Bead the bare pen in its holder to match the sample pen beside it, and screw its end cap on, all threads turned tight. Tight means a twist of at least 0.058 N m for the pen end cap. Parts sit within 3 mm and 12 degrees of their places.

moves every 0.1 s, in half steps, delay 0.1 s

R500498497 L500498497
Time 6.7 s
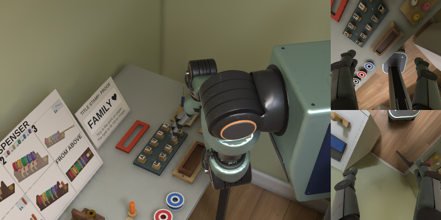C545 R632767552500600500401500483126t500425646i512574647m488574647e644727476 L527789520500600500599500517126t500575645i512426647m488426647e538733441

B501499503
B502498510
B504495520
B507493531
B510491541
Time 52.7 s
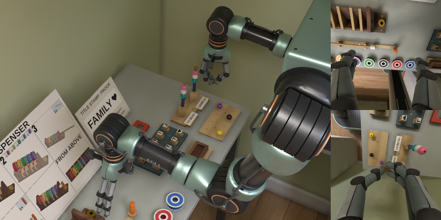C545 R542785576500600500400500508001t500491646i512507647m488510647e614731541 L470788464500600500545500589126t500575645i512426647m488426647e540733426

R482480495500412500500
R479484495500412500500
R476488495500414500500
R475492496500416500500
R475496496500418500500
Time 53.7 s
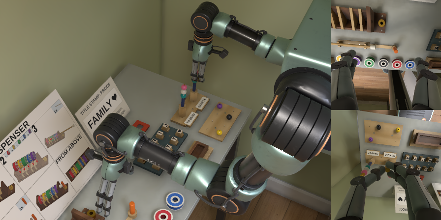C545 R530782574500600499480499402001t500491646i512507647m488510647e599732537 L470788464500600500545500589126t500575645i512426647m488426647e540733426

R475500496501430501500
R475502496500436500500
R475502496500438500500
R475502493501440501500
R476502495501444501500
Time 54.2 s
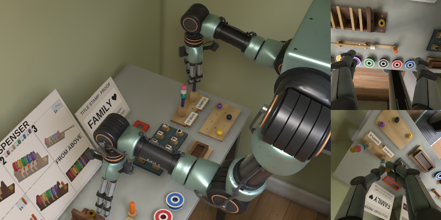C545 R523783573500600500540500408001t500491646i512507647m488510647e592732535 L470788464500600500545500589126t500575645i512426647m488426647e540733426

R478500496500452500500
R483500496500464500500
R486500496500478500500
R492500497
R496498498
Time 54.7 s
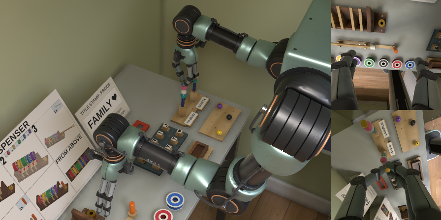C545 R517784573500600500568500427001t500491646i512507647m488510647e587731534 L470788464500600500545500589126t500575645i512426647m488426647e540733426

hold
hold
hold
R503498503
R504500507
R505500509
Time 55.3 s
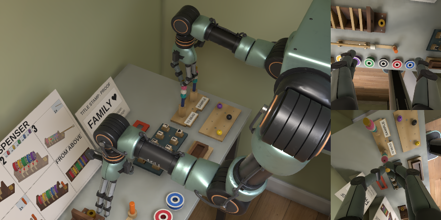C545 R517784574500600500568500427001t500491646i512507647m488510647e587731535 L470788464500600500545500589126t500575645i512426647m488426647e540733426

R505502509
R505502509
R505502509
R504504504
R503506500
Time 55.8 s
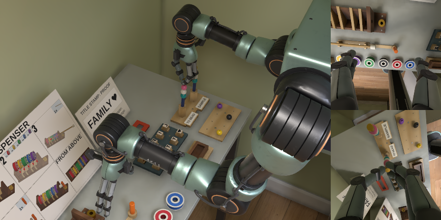C545 R518785576500600500568500427001t500491646i512507647m488510647e588730537 L470788464500600500545500589126t500575645i512426647m488426647e540733426

R502506496
R502506496
R501506499
R501504499
hold
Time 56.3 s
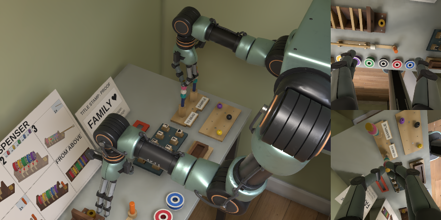C545 R518788576500600500568500427001t500491646i512507647m488510647e587730537 L470788464500600500545500589126t500575645i512426647m488426647e540733426

R503500497
R503502497
hold
R501498499
hold
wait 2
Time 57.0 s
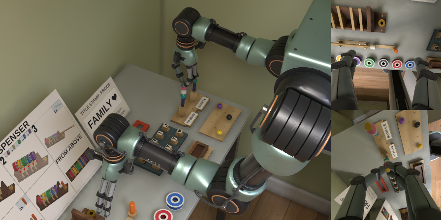C545 R518788576500600500568500427001t500491646i512507647m488510647e588730536 L470788464500600500545500589126t500575645i512426647m488426647e540733426

hold
hold
R501498499500546500500t500506498i500498499
R504498499500592500500i500497499m500494498
R506498500500610500500i500496498
R506498500500610500500
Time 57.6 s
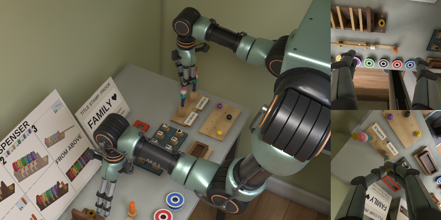C545 R519788576500600499512500401000t500491646i512506646m488510647e588730537 L470788464500600500545500589126t500575645i512426647m488426647e540733426

R506498497501610499500
R504498496501614499500
R504498496500612500500
R504498496500612500500
R504498496500610500500
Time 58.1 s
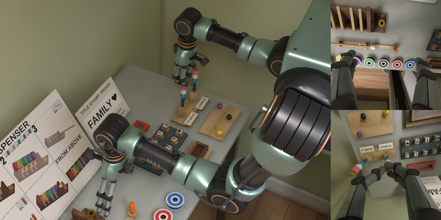C545 R520788576500600500421500438000t500491646i512506646m488509647e589731536 L470788464500600500545500589126t500575645i512426647m488426647e540733426

R503498494500612500500
R503498494500612500500
R502498493500612500500
R502498493500612500500
R500498494500614500500
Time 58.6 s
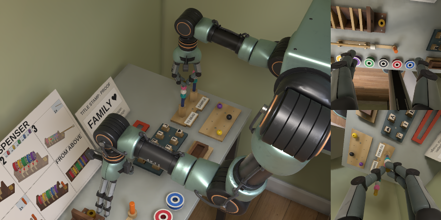C545 R520788575500600500406500535000t500491646i512506646m488509647e589731536 L470788464500600500545500589126t500575645i512426647m488426647e540733426

R500498494501612499500
R499498496501614499500
R499498496500612500500
R497498497500612500500
R499498499500610500500
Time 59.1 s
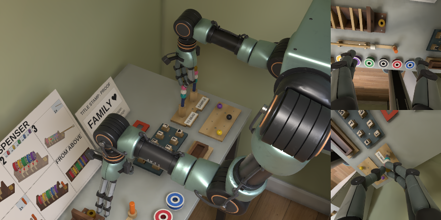C545 R519788574500600500473500596000t500491646i512506646m488509647e589731535 L470788464500600500545500589126t500575645i512426647m488426647e540733426

R499498499501610501500
R497498500501612501500
R497498500500610500500
R497498500500610500500
R500498500500612500500
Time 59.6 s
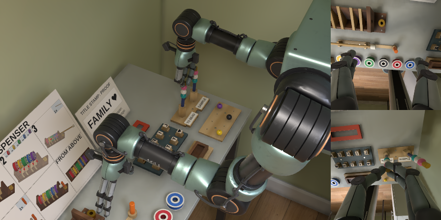C545 R518788574500600500567500574000t500491646i512506646m488509647e588731535 L470788464500600500545500589126t500575645i512426647m488426647e540733426

R500498500500614500500
R501498501500610500500
R500498503500612500500
R501498501500606500500
R503498500500564500500
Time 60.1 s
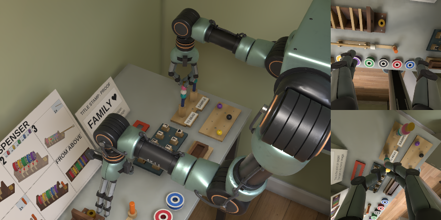C545 R518788575500600500598500481000t500491646i512506646m488509647e587730536 L470788464500600500545500589126t500575645i512426647m488426647e540733426

R501498499500524500500
R501498499i500498500m500495499
Rt500504498i500499500m500496499
hold
R501498499500502500500t500501499i500501500m500498499
R501498499500498500500t500497499i500505500m500502499
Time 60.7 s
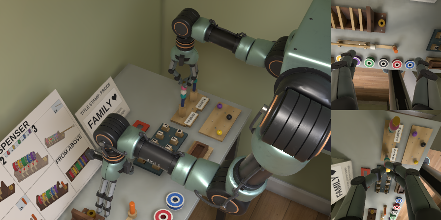C545 R518788575500600500596500470000t500491646i512506646m488509647e587730536 L470788464500600500545500589126t500575645i512426647m488426647e540733426

R502498496500458500500t500494500i500508500m500505499
R502498496501414501500t500494500i500509501
R503498494501390501500i500508501m500504500
R503498494500386500500
R503496494500386500500i500501500m500501500
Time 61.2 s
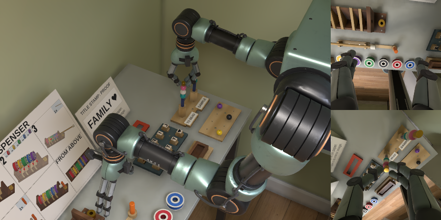C545 R518788575500600500591500541014t500485645i512516647m488515647e588731535 L470788464500600500545500589126t500575645i512426647m488426647e540733426

R503496494500386500500i500499500
R503498494500388500500
R504498496500388500500
R506498497500384500500
R506498497500386500500
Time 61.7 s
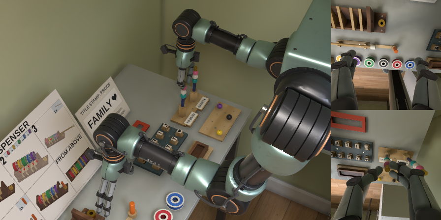C545 R519788574500600500510500599013t500484645i512515647m488515646e588731535 L470788464500600500545500589126t500575645i512426647m488426647e540733426

R504498499500386500500
R506498500500386500500
R506498500499386501500
R504498502499384501500
R504498502500386500500
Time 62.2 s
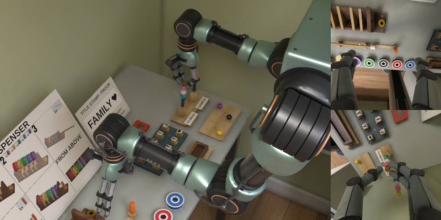C545 R519788574500600500413500549013t500484645i512515647m488515646e589731535 L470788464500600500545500589126t500575645i512426647m488426647e540733426

R504498502500388500500
R501498501500388500500
R500498503500386500500
R500498503500388500500
R501498501501388501500
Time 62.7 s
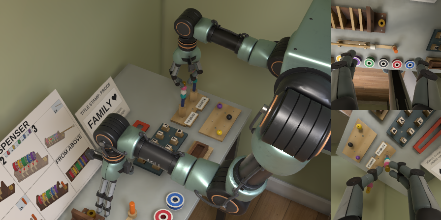C545 R519788575500600500409500459013t500484645i512515647m488515646e589731536 L470788464500600500545500589126t500575645i512426647m488426647e540733426

R500496500501388501500
R499496501500386500500
R497498500500388500500
R497498500500384500500
R497498497500386500500
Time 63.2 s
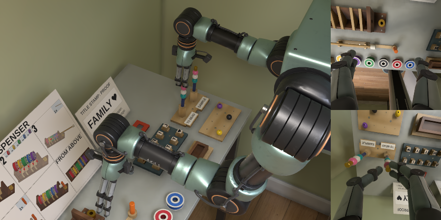C545 R519788576500600500490500401013t500484645i512515647m488515646e588730536 L470788464500600500545500589126t500575645i512426647m488426647e540733426

R497498497500388500500t500504500i500496500m500496500
R497498497500388500500t500505500i500495500m500495500
R499496496500396500500t500505500i500495500
R500498497500434500500t500505500i500495500m500495500
Rt500505500i500495500m500495500
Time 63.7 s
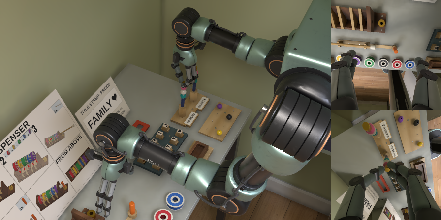C545 R518788576500600500572500431004t500489646i512510647m488510647e587730536 L470788464500600500545500589126t500575645i512426647m488426647e540733426

R501498499501496501500t500499500i500499500m500495500
Rt500502499i500498499m500499499
R503498497500500500500t500505497i500496498m500497498
R501498499t500507497
Rt500505498i500497499
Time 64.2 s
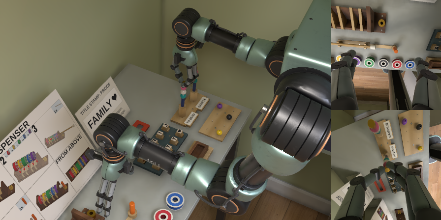C545 R518788576500600500573500432001t500490645i512508647m488509647e587730536 L470788464500600500545500589126t500575645i512426647m488426647e540733426

R501498499500508500500
R504498499500546500500
R504498499500588500500i500496499
R506498500500610500500t500505498
R506498500500614500500t500506498i500496498m500496498
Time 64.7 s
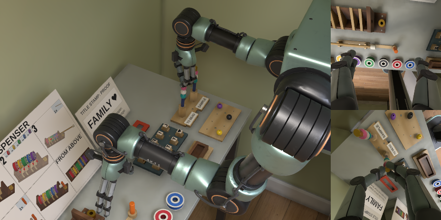C545 R518788576500600500528500404001t500490645i512508647m488509647e588730536 L470788464500600500545500589126t500575645i512426647m488426647e540733426

R504498499500612500500
R504498496501612499500m500495498
R504498496501612499500
R504498496500612500500
R504496496500612500500
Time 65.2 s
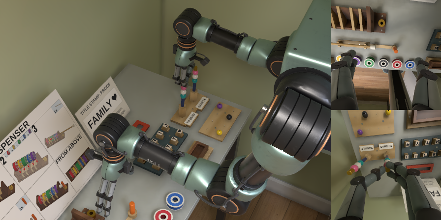C545 R519788576500600500432500427000t500491645i512508646m488509646e589731536 L470788464500600500545500589126t500575645i512426647m488426647e540733426

R504496496500614500500
R503498494500614500500
R502498493500614500500
R502498493500612500500
R500498494500614500500
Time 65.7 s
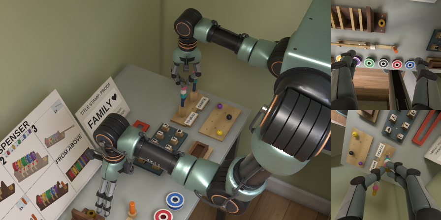C545 R519788575500600500402500522000t500491645i512508646m488509646e589731536 L470788464500600500545500589126t500575645i512426647m488426647e540733426

R500498494500614500500
R499498496501614499500
R499498496501614499500
R499498496500614500500
R497498497501612501500
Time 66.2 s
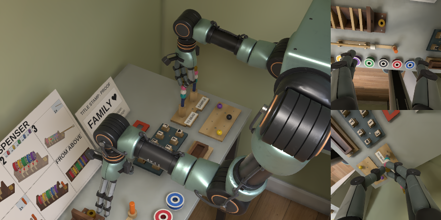C545 R519788574500600500469500595000t500491645i512508646m488509646e588731535 L470788464500600500545500589126t500575645i512426647m488426647e540733426

R499498499501614501500
R499496499500614500500
R499498499500614500500
R497498500500614500500
R499496501500612500500
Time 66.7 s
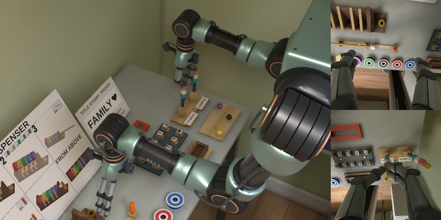C545 R518788574500600500567500574000t500491645i512508646m488509646e588731535 L470788464500600500545500589126t500575645i512426647m488426647e540733426

R500498503500612500500
R500498503500612500500
R501498501500614500500
R503498500500604500500
R503498500500566500500
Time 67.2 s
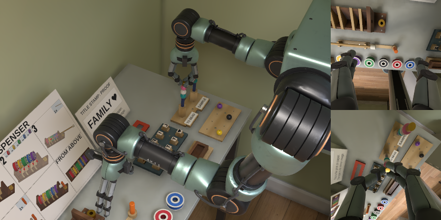C545 R518788575500600500598500482000t500491645i512508646m488509646e587730536 L470788464500600500545500589126t500575645i512426647m488426647e540733426

R501498499501526499500
hold
R501498499500500500500
hold
hold
